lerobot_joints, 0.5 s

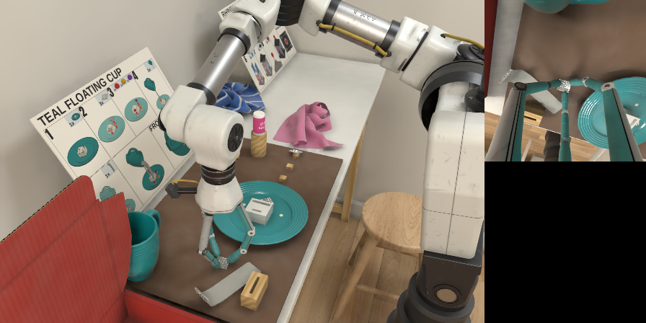R joints 119 1 -115 97 -71 65 1, 415 147 22, 0 0 -100, -7 -100 0, 22, tips 0 -16 199, 16 8 199, -16 9 199. Torso joints 244. Base. Camera 106 698 689, 35 -74 -57, -90 -43 0
{"j1.pos": 118.5, "j2.pos": 1.2, "j3.pos": -114.7, "j4.pos": 96.6, "j5.pos": -70.6, "j6.pos": 64.9, "j7.pos": 0.9, "grip.pos": 12, "thumb_x.pos": 0.0, "thumb_y.pos": -16.0, "thumb_z.pos": 199.0, "index_x.pos": 15.7, "index_y.pos": 8.2, "index_z.pos": 199.2, "middle_x.pos": -15.8, "middle_y.pos": 8.5, "middle_z.pos": 199.2, "t1.pos": 244.4, "forward.pos": 0.0, "left.pos": 0.0, "turn_left.pos": 0.0}

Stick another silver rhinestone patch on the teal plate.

{"j1.pos": 123.5, "j2.pos": 10.8, "j3.pos": -112.8, "j4.pos": 107.2, "j5.pos": -69.7, "j6.pos": 67.0, "j7.pos": 1.6, "grip.pos": 4, "thumb_x.pos": 0.0, "thumb_y.pos": -12.0, "thumb_z.pos": 198.0, "index_x.pos": 9.7, "index_y.pos": 5.2, "index_z.pos": 197.3, "middle_x.pos": -9.7, "middle_y.pos": 5.5, "middle_z.pos": 197.2, "t1.pos": 244.5, "forward.pos": 0.0, "left.pos": 0.0, "turn_left.pos": 0.0}
